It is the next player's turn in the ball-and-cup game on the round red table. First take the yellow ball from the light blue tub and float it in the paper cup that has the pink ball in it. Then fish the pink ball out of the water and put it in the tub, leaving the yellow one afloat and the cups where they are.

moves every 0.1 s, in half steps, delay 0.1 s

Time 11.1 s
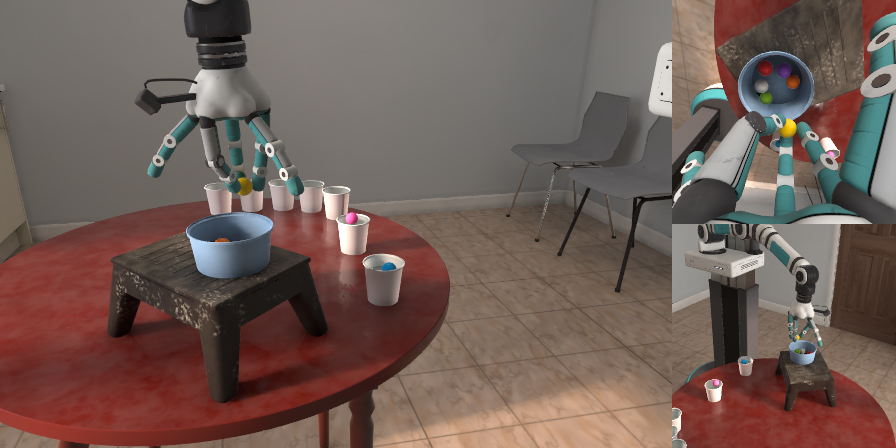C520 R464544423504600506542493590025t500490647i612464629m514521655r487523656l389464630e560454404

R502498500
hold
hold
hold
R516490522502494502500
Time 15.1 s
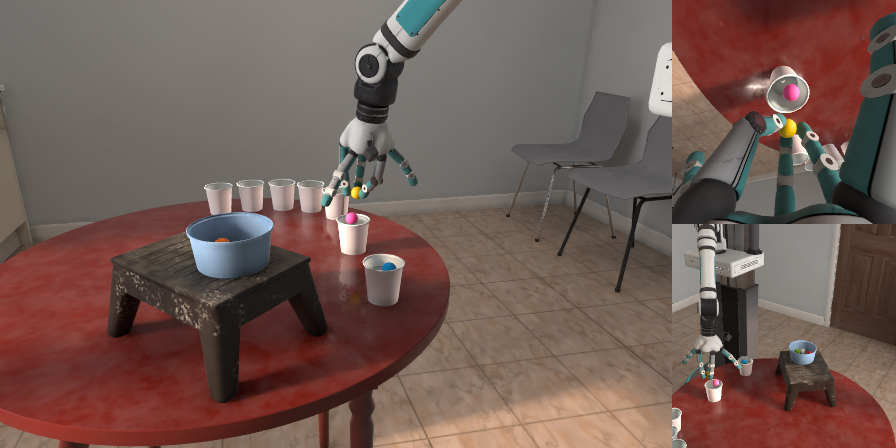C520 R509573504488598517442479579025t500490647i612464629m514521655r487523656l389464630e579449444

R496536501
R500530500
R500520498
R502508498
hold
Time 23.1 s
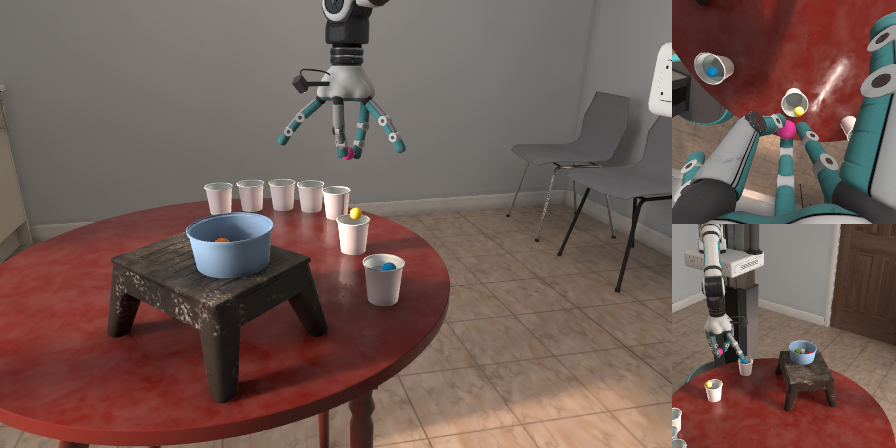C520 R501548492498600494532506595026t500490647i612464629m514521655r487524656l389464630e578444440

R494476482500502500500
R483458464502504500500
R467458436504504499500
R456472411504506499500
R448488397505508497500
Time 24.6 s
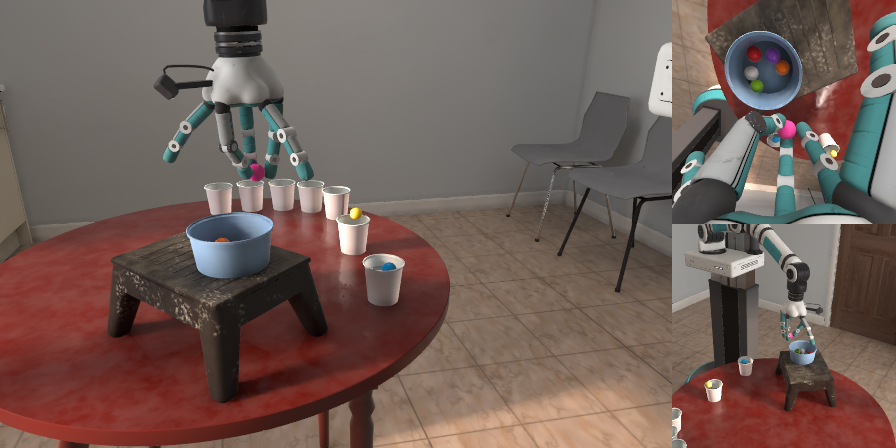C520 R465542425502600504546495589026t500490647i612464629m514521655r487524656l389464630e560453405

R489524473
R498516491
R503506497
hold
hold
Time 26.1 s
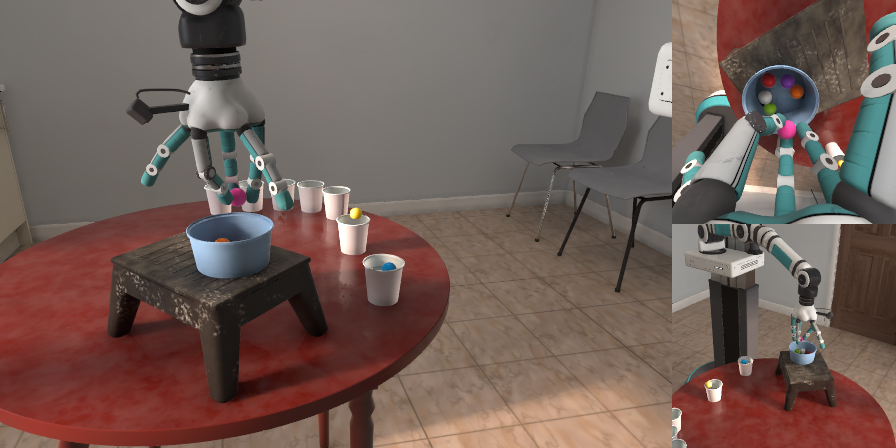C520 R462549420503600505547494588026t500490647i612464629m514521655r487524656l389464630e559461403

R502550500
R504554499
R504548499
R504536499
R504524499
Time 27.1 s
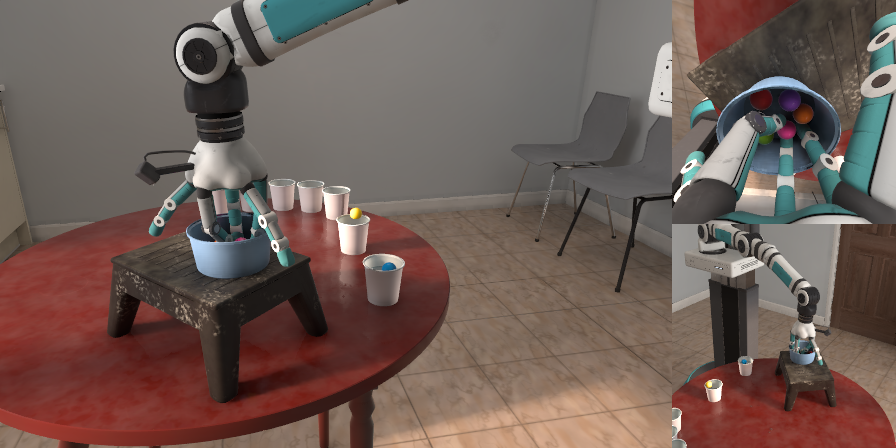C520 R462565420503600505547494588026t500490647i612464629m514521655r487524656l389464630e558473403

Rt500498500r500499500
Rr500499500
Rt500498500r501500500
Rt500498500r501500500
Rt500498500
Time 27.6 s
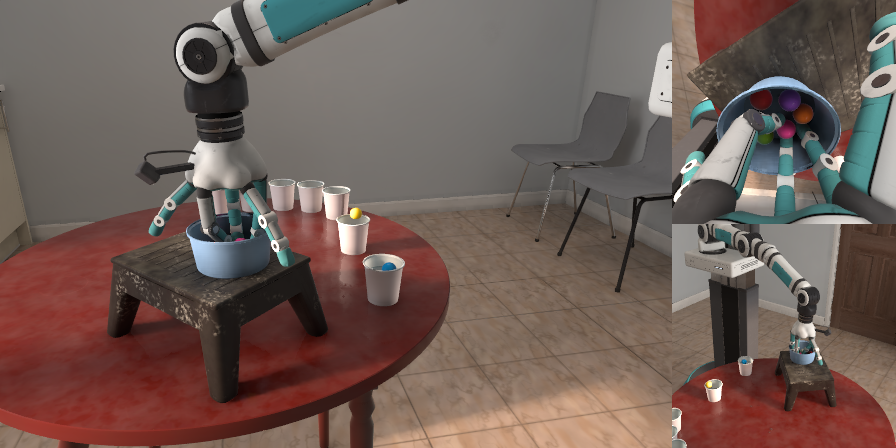C520 R462565420503600505547494588027t500488647i612464629m514521655r487525656l389464630e558473403

Rt500498500
Rt500498500
Rt500498500r499500500
Rt500498500
Rt500498500
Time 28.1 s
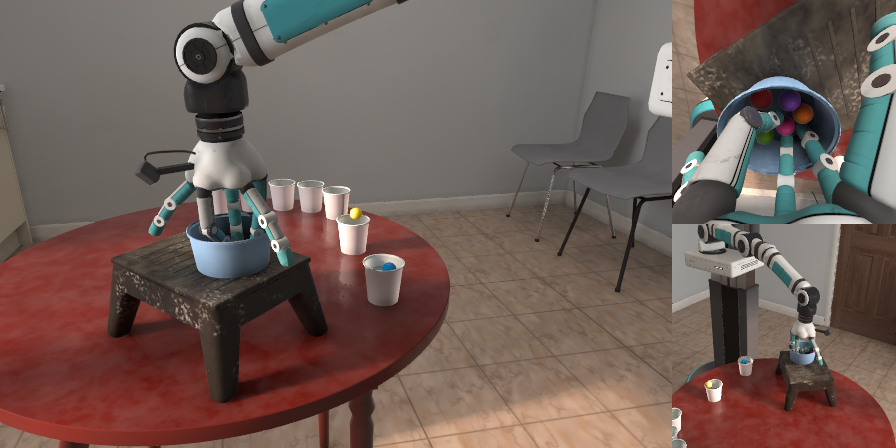C520 R462565420503600505547494588029t500485647i612464629m514521655r487524656l389464630e558473403

hold
Rt500498500
R506496499
R506484499t500498500
R504468499t500498500
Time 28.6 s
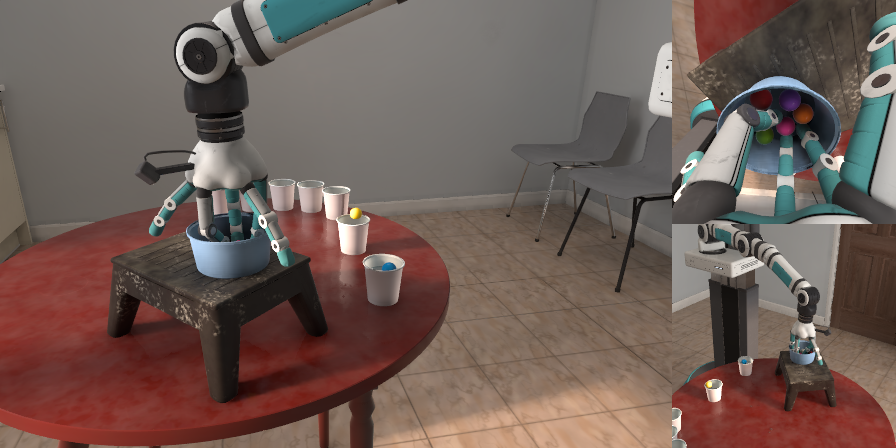C520 R462565420503600505547494588031t500483647i612464629m514521655r487524656l389464630e558472403

R504450499t500498500
R504438499t500498500
R504416499
R504402499
R504400499
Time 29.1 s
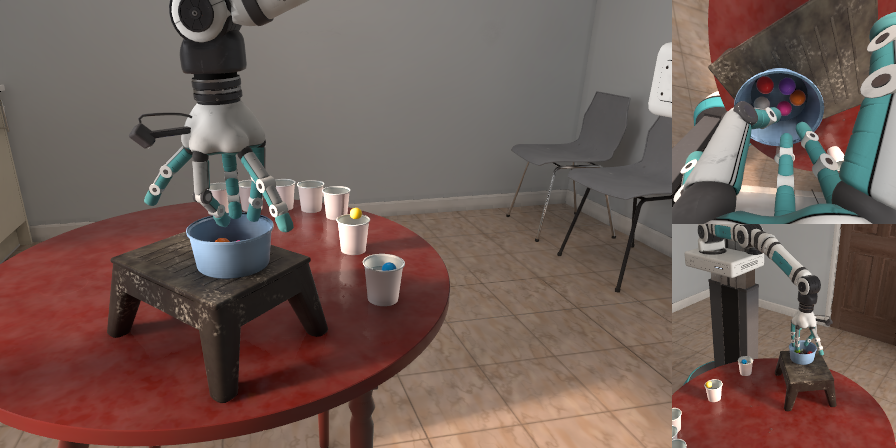C520 R462548420502600505547494588033t500480647i612464629m514521655r487524656l389464630e559458403

R504414499
R504434499
R504456499
R504478499
R504492499
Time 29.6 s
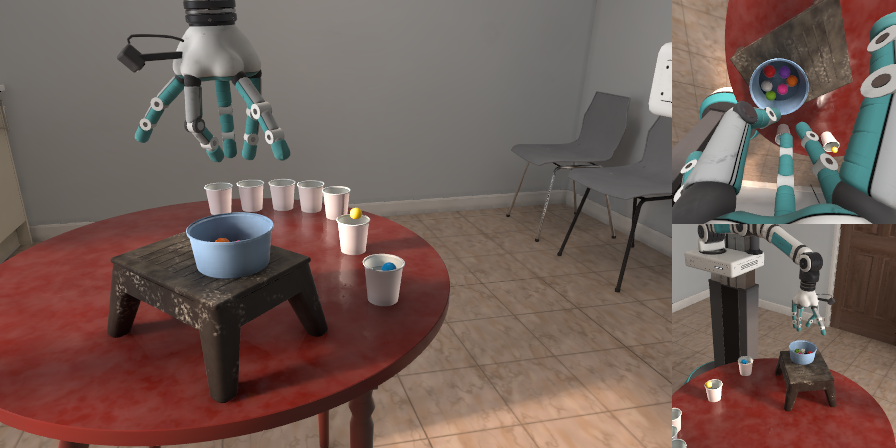C520 R462531420503600505547494588033t500480647i612464629m514521655r487524656l389464630e561451403

hold
hold
hold
hold
hold
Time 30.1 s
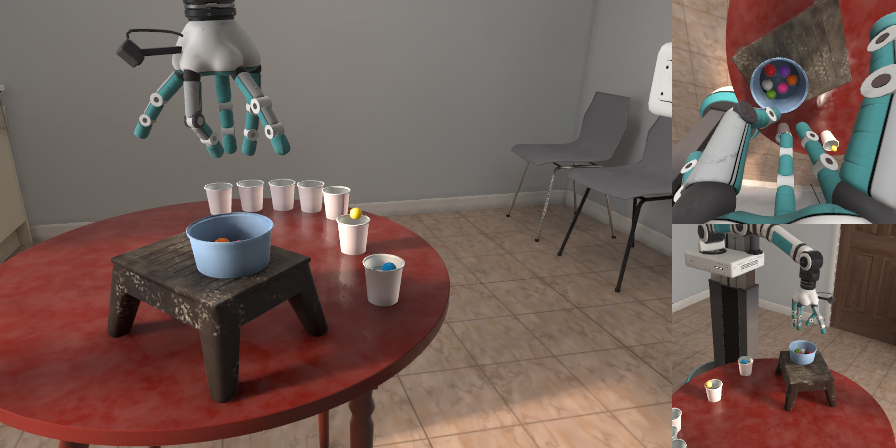C520 R462530420503600505547494588033t500480647i612464629m514521655r487524656l389464630e561451403

hold
hold
hold
hold
hold
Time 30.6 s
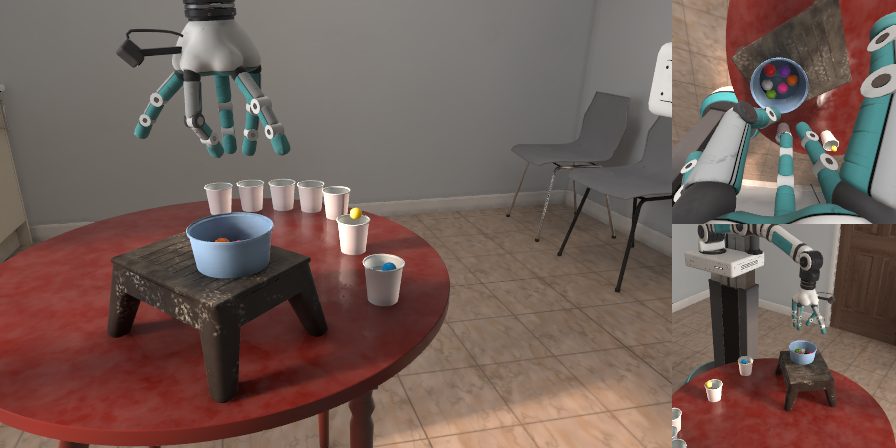C520 R462530420503600505547494588033t500480647i612464629m514521655r487524656l389464630e561451403

hold
hold
hold
hold
hold
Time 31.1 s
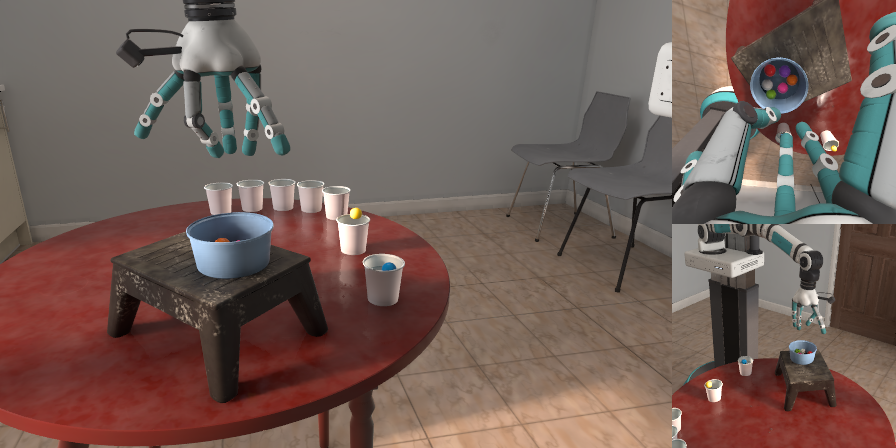C520 R462530420503600505547494588033t500480647i612464629m514521655r487524656l389464630e561451403

done
